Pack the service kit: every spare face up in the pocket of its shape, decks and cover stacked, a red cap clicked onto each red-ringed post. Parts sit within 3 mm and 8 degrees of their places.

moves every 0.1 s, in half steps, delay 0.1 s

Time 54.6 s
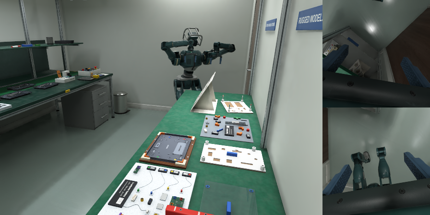C518 R580583896500600500402500479110e509539917 L658589917500600500598500521110e714548964

hold
R500496500 L500496500
R500488500e500488500 L500488500e500488500
R500476500e500474500 L500476500e500474500
R500466500e500464500 L500466500e500464500
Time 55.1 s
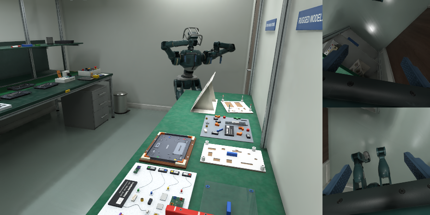C518 R580581896500600500402500479110e509538917 L658586917500600500598500521110e714547964

R500456500e500460500 L500456500e500460500
R500446500e502456501 L500446500e498456499
R500452500e502456501 L500452500e500456500
R500458500e500458500 L500458500e500458500
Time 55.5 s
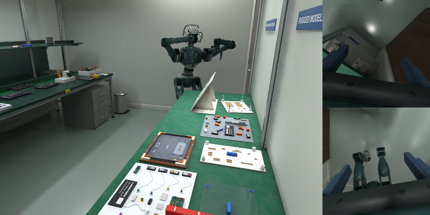C518 R580570896500600500402500479110e510530918 L658576917500600500598500521110e714538964

R500462500e500460500 L500462500e500460500
R500460500e500460500 L500462500e500460500
R500458500e500458500 L500458500e500458500
R500460500e500460500 L500458500e500458500
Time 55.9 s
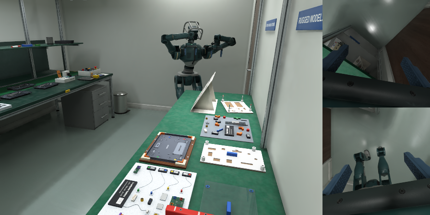C518 R580561896500600500402500479110e510520918 L658567917500600500598500521110e714529964

R500460500e500460500 L500458500e500458500
R500460500e500460500 L500460500e500460500
R500460500e500460500 L500462500e500462500
R500462500e500460500 L500464500e500462500
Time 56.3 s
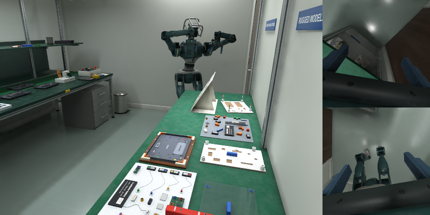C518 R580552896500600500402500479110e510511918 L658558917500600500598500521110e714520964

R500464500e500462500 L500464500e500462500
R500462500e500462500 L500462500e500462500
R500462500e500462500 L500462500e500462500
R500464500e498462499 L500464500e500462500
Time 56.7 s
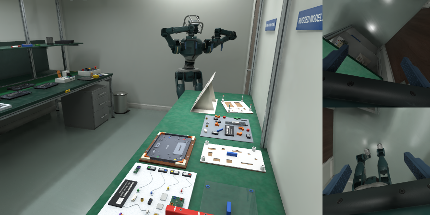C518 R580544896500600500402500479110e510503918 L658550917500600500598500521110e714511964

R500474500e497464498 L500472500e503464499
R500486500e498478499 L500484500e503478499
L500496500
hold
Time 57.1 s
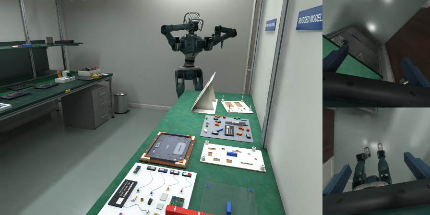C518 R580539896500600500402500479110e509496917 L658545917500600500598500521110e714504964

hold
hold
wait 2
B501498500
B503495500
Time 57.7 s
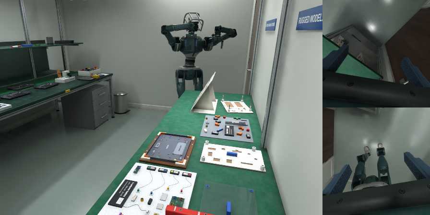C518 R580539896500600500402500479110e509496917 L658545917500600500598500521110e714504964

B505492500
B507489500
B508487499
B509485499
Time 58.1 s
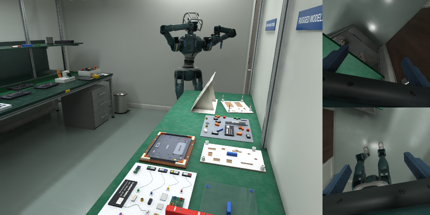C518 R577539893500600500402500479110e507496915 L655545914500600500598500521110e711504962

B511482500
B513479500
B514477499
B515476499
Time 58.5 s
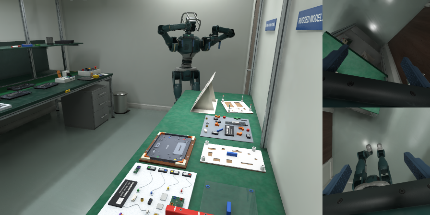C518 R569539886500600500402500479110e500496909 L648545907500600500598500521110e705504955

B517474499
B518471499
B519469499
B520468499
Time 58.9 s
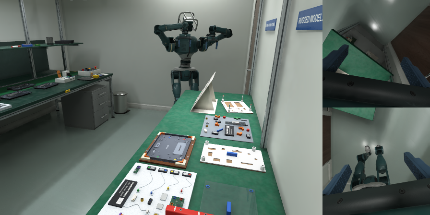C518 R559539876500600500402500480110e490496899 L637545897500600500598500520110e695504945

B521467499
B521465499
B522464499
B523463499
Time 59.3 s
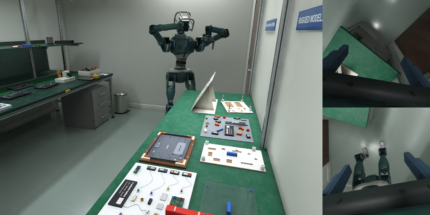C518 R546539864500600500402500480110e477496888 L624545885500600500598500520110e682504933

B524462499
B524461499
B524461499
B524461499
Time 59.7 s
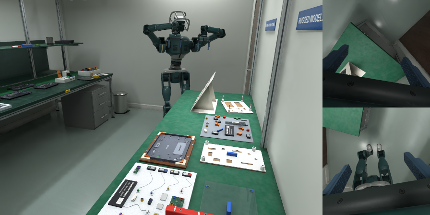C518 R531539850500600500402500480110e462496874 L609545870500600500598500520110e667504919

B524461499
B524461499
B524462499
B524461499
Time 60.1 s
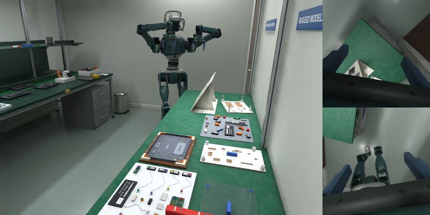C518 R516539836500600500402500481110e447496861 L594545856500600500598500519110e652504905

B523462499
L500500500 B523464499
B522465499
B521465499
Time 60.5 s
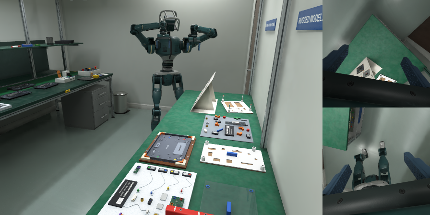C518 R501539823500600500402500481110e432496847 L579545843500600500598500519110e638504891

B521466499
B520468499
B519471499
B517472499
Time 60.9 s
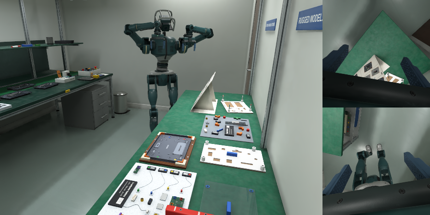C518 R488539811500600500402500481110e419496836 L566545831500600500598500519110e625504878

B516474500
B515476500
B514478499
B512480499
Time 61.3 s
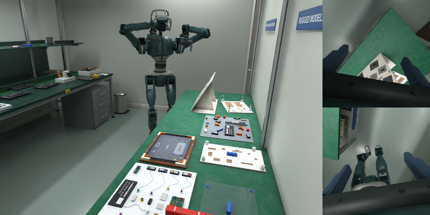C518 R478539802500600500402500481110e409496826 L557545822500600500598500519110e615504869

B511483500
B509485500
B507488499
B506490499
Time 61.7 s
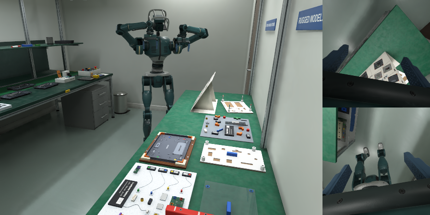C518 R472539797500600500402500481110e402496820 L550545816500600500598500519110e608504862

B505493500
B503496500
hold
B503499500
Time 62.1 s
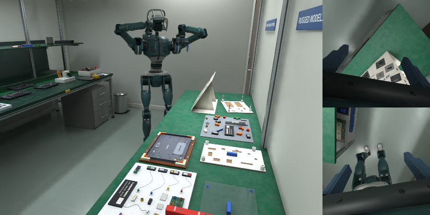C518 R469539794500600500402500482110e399496818 L548545813500600500598500518110e605504860

B507497500
B513494500
B519492499
B525490499
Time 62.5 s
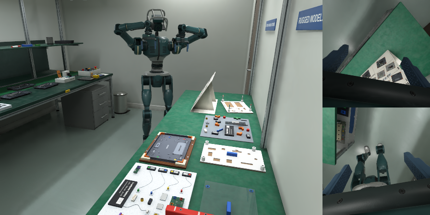C518 R468539790500600500402500482110e398496815 L547545810500600500598500518110e604504856

B530489499
B534487499
B539485499
B543483499
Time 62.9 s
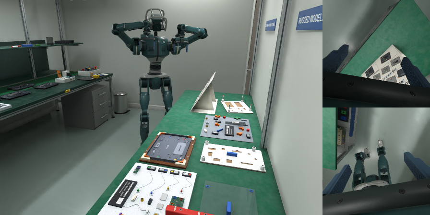C518 R465539776500600500402500482110e396496801 L544545795500600500598500518110e602504843

B547481499
B551480499
B555478498
B558477498
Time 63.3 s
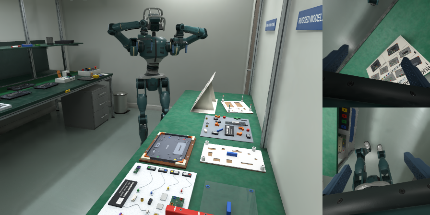C518 R460539753500600500402500482110e391496780 L539545772500600500598500518110e597504821

B561476498
B562476498
B564475498
B565474498
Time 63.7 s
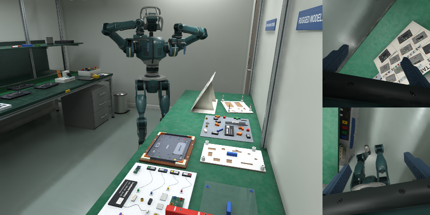C518 R454539724500600500401500483110e385496752 L533545743500600500599500517110e591504791

B567474498
B568473498
B568473498
B567474498
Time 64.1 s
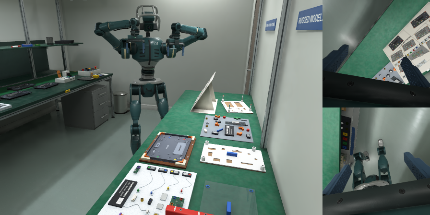C518 R447539693500600500401500484110e378496722 L526545711500600500599500516110e585504760

B566474498
B564475498
B563475499
B561476499
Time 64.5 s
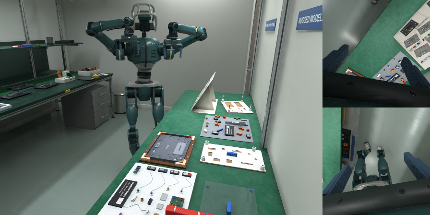C518 R440539663500600500401500484110e371496691 L519545680500600500599500516110e578504728

B559477498
B555479498
B552480498
B548481499
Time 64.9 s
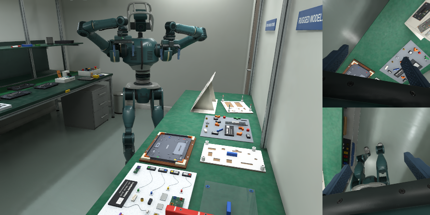C518 R433539636500600500401500485110e365496664 L513545653500600500599500515110e572504700

B544482499
B540484499
B535486499
B531488499
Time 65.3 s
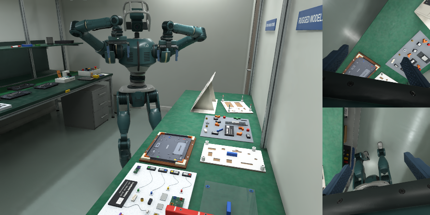C518 R428539616500600501401500485110e360496644 L508545632500600500599500515110e567504679

B526490499
B520492499
B514495500
B509497500
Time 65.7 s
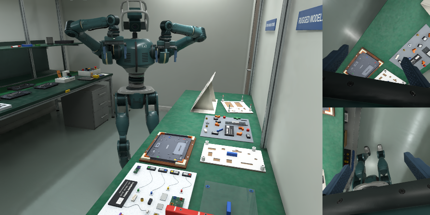C518 R426539605500600501401500485110e357496632 L505545621500600500599500515110e564504666

B504498500
hold
hold
hold
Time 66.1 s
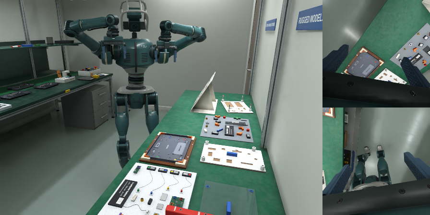C518 R425539603500600500401500485110e356496629 L505545620500600500599500515110e563504663

hold
hold
hold
hold
L516508501500486500460
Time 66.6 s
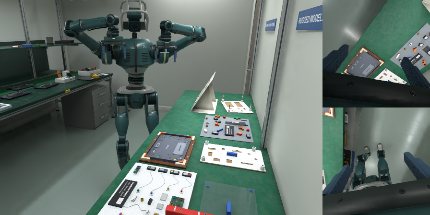C518 R425539604500600500401500485110e356496629 L505545620500600500599500515110e563504664

L535518501500472500460
L556530503500454500460
L574540503500436500460
L590550504500422500460e541534558
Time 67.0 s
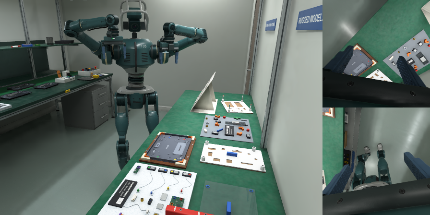C518 R425539603500600500401500485110e356496629 L512549620500600500594500535087e568507668

L602556504500412500460
L605556506498410499460
L608558506499408497460
L607556505501408498500
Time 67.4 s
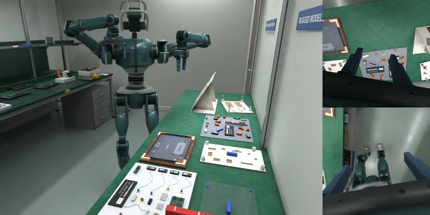C518 R425539603500600500401500485110e356496629 L533561621499600500554501584051e577517681

L607556505500408500500
L607558505498408499500
L607556505499410497500
L607558505501408498500
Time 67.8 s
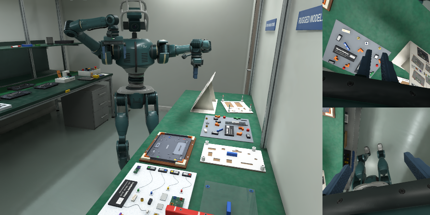C518 R425539603500600500401500485110e356496629 L557573623499600500486500599020e581527693

L605556504498410499500e503516525
L605556506498410499500e502512518
L606556509498410499500e501512513
L602558519499412497500
